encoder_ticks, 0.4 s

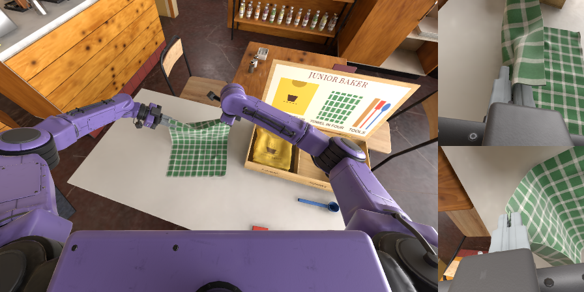R joints 60 21 111 89 -103 -106 -153, 577 -45 199, 36 -1 -93, -86 40 -33, 3. L joints 80 44 67 61 2 -70 -93, 586 202 160, 2 -82 -58, -100 3 -8, 6. Torso joints 840. Base. Head 0 60. Camera 117 0 779, 50 0 -87, 0 -100 0
2732,2285,3306,3059,876,844,312,3,2955,2543,2812,2738,2072,1247,992,6,840,0,0,2048,2048,2734

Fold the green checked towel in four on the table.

2668,2317,3272,3135,778,884,344,5,2911,2602,2839,2827,1969,1369,825,0,841,0,0,2048,2048,2732
